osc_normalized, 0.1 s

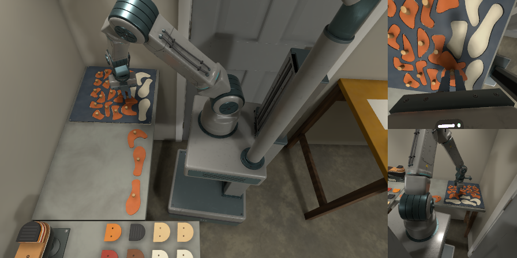R 481 -129 867, 0 0 -100, -93 -37 0, 11. Base. Camera 159 539 1687, -1 -55 -84, -99 -11 8

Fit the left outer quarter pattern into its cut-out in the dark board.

[0.005, -0.047, -0.004, -0.010, -0.009, -0.120, 1.00, 0.000, 0.000, 0.000]
